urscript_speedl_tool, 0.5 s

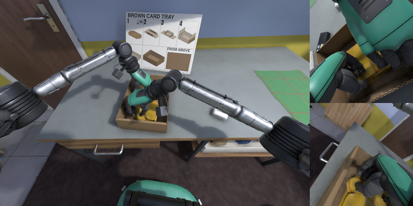R -86 405 265, -13 99 1, -98 -13 12, 17, tips 15 31 124, 21 63 125, 4 63 125, -13 64 122, -28 66 109. L -86 410 383, -30 95 5, -94 -31 13, 16, tips 15 -31 124, 21 -63 125, 4 -63 126, -12 -63 121, -28 -65 109. Base. Head 8 40. Camera 1222, -2 78 62, 100 3 0

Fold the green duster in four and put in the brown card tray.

speedl(in_tool([0.000, -0.002, -0.025, 0.02, 0.00, 0.00]), a=5) # right
rq_move(182) # right
set_thumb([0.000, -0.010, 0.000]) # right
set_index([0.000, 0.010, 0.000]) # right
set_middle([0.000, 0.010, 0.000]) # right
set_ring([0.000, 0.009, 0.000]) # right
set_little([0.000, 0.010, 0.000]) # right
speedl(in_tool([0.001, 0.001, -0.023, 0.03, 0.00, 0.00]), a=5) # left
rq_move(186) # left
set_thumb([0.000, 0.009, 0.000]) # left
set_index([0.000, -0.009, 0.000]) # left
set_middle([0.000, -0.009, 0.000]) # left
set_ring([0.000, -0.010, 0.000]) # left
set_little([0.001, -0.010, 0.000]) # left
set_base([0.000, 0.000, 0.000])
set_head([0.00, 0.00])
